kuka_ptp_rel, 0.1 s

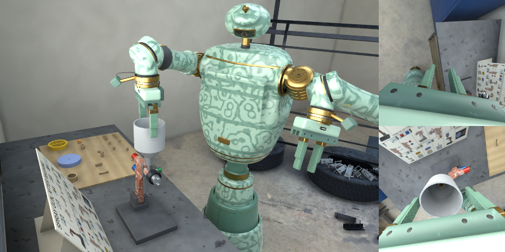R joints 107 -6 -89 35 141 -125 115, 576 -13 375, -1 1 -100, -49 -87 0, 110. L joints 48 80 -26 121 -137 115 -132, 416 404 331, 34 0 -94, 72 -64 26, 34. Torso joints 401. Base. Camera 1148 578 708, -74 -56 -37, -62 78 4

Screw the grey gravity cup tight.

R: PTP_REL {A1 -0.82, A2 -0.73, A3 2.53, A4 -1.33, A5 -1.46, A6 -1.86, A7 -11.30}
L: PTP_REL {A1 -0.10, A2 0.06, A3 0.04, A4 -0.06, A5 0.09, A6 -0.13, A7 -0.01}
